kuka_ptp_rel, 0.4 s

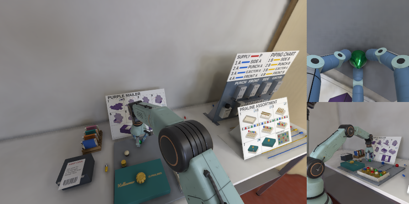R joints -29 43 60 -6 69 -87, 541 299 889, -1 -1 -100, -46 89 0, 27, tips 0 -21 147, 20 12 146, -18 11 147. Torso joints 187. Base. Camera 68 210 1460, 86 0 -51, 0 -100 0

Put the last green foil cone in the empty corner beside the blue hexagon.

PTP_REL {A1 -0.10, A2 -0.74, A3 -0.18, A4 0.01, A5 0.91, A6 0.01}
GRIP(10.1)
SET_thumb({thumb_x 0.0, thumb_y 4.8, thumb_z -2.3})
SET_index({index_x -4.9, index_y -3.5, index_z -2.4})
SET_middle({middle_x 5.3, middle_y -3.0, middle_z -3.1})
